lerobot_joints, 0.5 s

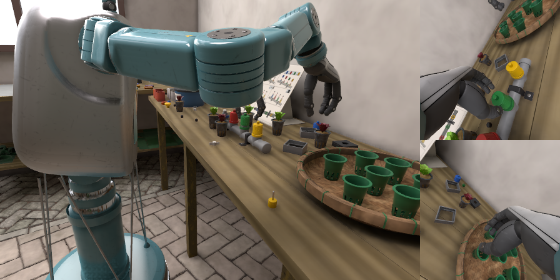R joints 89 65 -62 105 -115 76 -142, 590 -341 933, 0 0 -100, 100 0 0, 30, tips 15 24 125, 24 69 125, 6 69 125. L joints 106 14 -100 96 59 -58 60, 556 -53 852, 1 0 -100, -83 56 -1, 43, tips 15 -17 124, 23 -75 125, 7 -74 125. Torso joints 186. Base. Camera 102 -825 1078, 34 87 -34, 93 -36 1
{"right_j1.pos": 89.1, "right_j2.pos": 64.5, "right_j3.pos": -62.4, "right_j4.pos": 105.0, "right_j5.pos": -115.4, "right_j6.pos": 75.9, "right_j7.pos": -141.6, "right_grip.pos": 31, "right_thumb_x.pos": 15.2, "right_thumb_y.pos": 24.3, "right_thumb_z.pos": 124.6, "right_index_x.pos": 23.8, "right_index_y.pos": 69.1, "right_index_z.pos": 125.2, "right_middle_x.pos": 6.1, "right_middle_y.pos": 69.1, "right_middle_z.pos": 125.0, "left_j1.pos": 106.4, "left_j2.pos": 13.9, "left_j3.pos": -99.7, "left_j4.pos": 95.8, "left_j5.pos": 58.8, "left_j6.pos": -58.1, "left_j7.pos": 59.6, "left_grip.pos": 45, "left_thumb_x.pos": 14.8, "left_thumb_y.pos": -16.5, "left_thumb_z.pos": 124.3, "left_index_x.pos": 23.5, "left_index_y.pos": -74.6, "left_index_z.pos": 125.1, "left_middle_x.pos": 6.9, "left_middle_y.pos": -74.4, "left_middle_z.pos": 125.0, "t1.pos": 185.6, "forward.pos": 0.0, "left.pos": 0.0, "turn_left.pos": 0.0}

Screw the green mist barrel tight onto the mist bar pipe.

{"right_j1.pos": 89.2, "right_j2.pos": 64.6, "right_j3.pos": -62.3, "right_j4.pos": 105.2, "right_j5.pos": -115.3, "right_j6.pos": 76.0, "right_j7.pos": -141.6, "right_grip.pos": 31, "right_thumb_x.pos": 15.3, "right_thumb_y.pos": 24.3, "right_thumb_z.pos": 125.1, "right_index_x.pos": 23.8, "right_index_y.pos": 69.3, "right_index_z.pos": 125.1, "right_middle_x.pos": 6.1, "right_middle_y.pos": 68.4, "right_middle_z.pos": 124.9, "left_j1.pos": 106.4, "left_j2.pos": 4.7, "left_j3.pos": -99.8, "left_j4.pos": 86.5, "left_j5.pos": 56.6, "left_j6.pos": -65.2, "left_j7.pos": 72.0, "left_grip.pos": 41, "left_thumb_x.pos": 16.0, "left_thumb_y.pos": -20.2, "left_thumb_z.pos": 124.4, "left_index_x.pos": 23.4, "left_index_y.pos": -74.0, "left_index_z.pos": 125.0, "left_middle_x.pos": 6.9, "left_middle_y.pos": -74.5, "left_middle_z.pos": 125.0, "t1.pos": 185.1, "forward.pos": 0.0, "left.pos": 0.0, "turn_left.pos": 0.0}
